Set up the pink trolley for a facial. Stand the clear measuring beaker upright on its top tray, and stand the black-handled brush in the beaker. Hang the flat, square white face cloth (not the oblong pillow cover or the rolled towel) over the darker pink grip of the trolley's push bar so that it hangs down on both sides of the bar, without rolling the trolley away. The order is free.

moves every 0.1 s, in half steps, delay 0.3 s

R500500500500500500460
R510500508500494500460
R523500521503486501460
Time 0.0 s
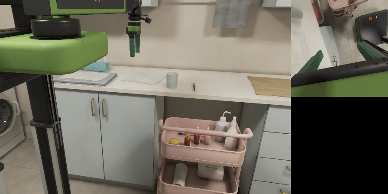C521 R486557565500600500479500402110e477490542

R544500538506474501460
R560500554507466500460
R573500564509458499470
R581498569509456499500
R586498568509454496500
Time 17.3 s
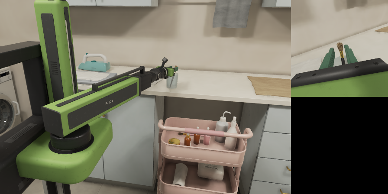C521 R550589617554507584584500446032e501585539

R500428500e500440500
R500430500e500440500
R500434500e500440500
R500432500e500440500
R500434500e500440500
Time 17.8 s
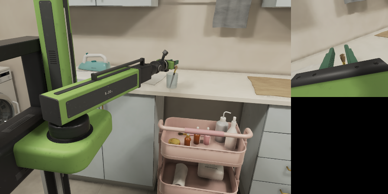C521 R550577617554506584584500446032e501575539

R500432500e500440500
R500436500e500440500
R500436500e500440500
R500434500e500440500
R500434500e500440500
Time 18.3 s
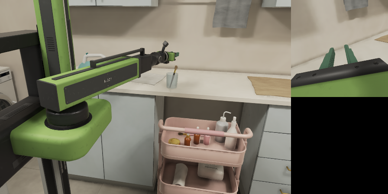C521 R550564617554505584584500446032e501562539

R502436499e500440500
R502438499e500440500
R502446499e500440500
R500458500e500452500
R500474500e500470500
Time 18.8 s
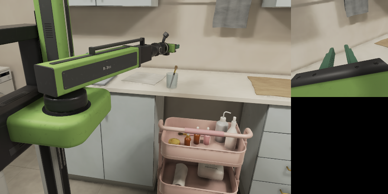C521 R550552617554506584584500446032e500550539

hold
hold
hold
R501518502493500504540
R502540503485500510540
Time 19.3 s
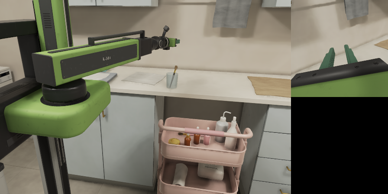C521 R550546617554507584584500446032e501541539

R502566503476500514540
R501584502469500518540
R500596500464500521540
R498600497463500524528
R498600497462500525500
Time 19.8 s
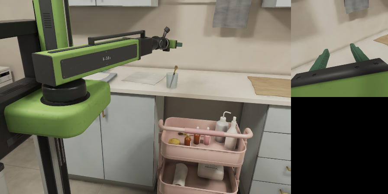C521 R550552617553517583584500446075e501541540

R497598495462500525500
R497596495461500524500
R496594493461500524500
R496590493461500524500
R494584492462500525500
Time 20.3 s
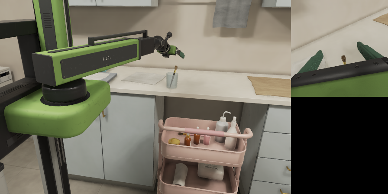C521 R550571617548545575584500446110e504541544

R494568492468500521500
R496550493475500517500
R498530494
hold
hold
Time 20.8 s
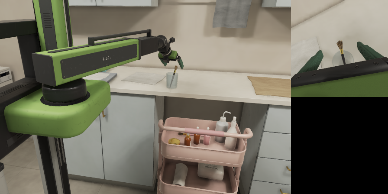C521 R549587615539569561584500446110e509541553

R500502500
hold
hold
R500514500493500504500
R499528498485500510500
R496542498475500517500
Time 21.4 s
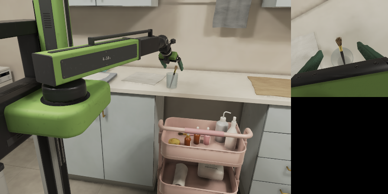C521 R549590615537573558584500446110e511541555

R494552494470500520500
R494554492465500523500
R494552492463500524500
R496548491462500525500
R493542490462500525500
